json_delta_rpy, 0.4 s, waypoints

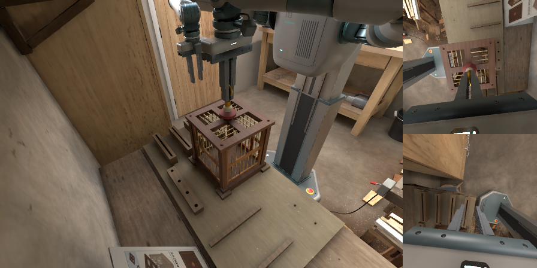R 470 -233 246, 0 0 -100, -100 -8 0, 32. L 536 110 333, 0 0 -100, 100 7 0, 6. Base. Camera 826 526 623, -31 -69 -65, -87 48 -9

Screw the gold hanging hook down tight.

{"right": {"position": {"x": 0.1, "y": 0.1, "z": 0.0}, "rotation": {"roll": -0.1, "pitch": 0.0, "yaw": 0.0}}, "left": {"position": {"x": 0.1, "y": -0.2, "z": -0.8}, "rotation": {"roll": 0.1, "pitch": -0.1, "yaw": -8.2}, "grip": 0.17}, "base": {"forward": 0.1, "left": 0.0, "turn_left": 0.0}}
